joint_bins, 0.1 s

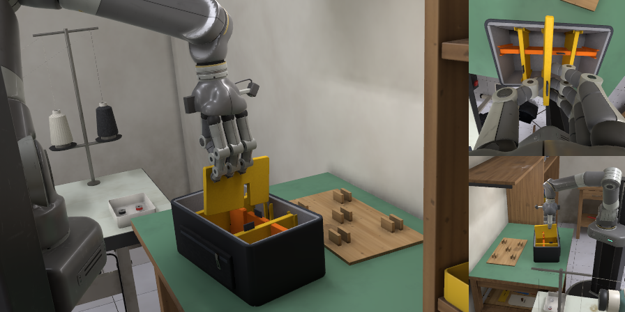R joints -32 41 -97 123 19 81 32, 341 -286 219, -3 -3 -100, -76 -65 4, 6, tips 0 -16 175, 30 13 178, 0 13 177, -30 13 178. Torso joints 722. Base. Camera -679 -479 559, 94 16 -30, 14 -99 -10

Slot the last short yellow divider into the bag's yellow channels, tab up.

128 129 129 132 134 122 127 0 128 128 128 128 128 128 128 128 128 128 128 128 128 128 128 128
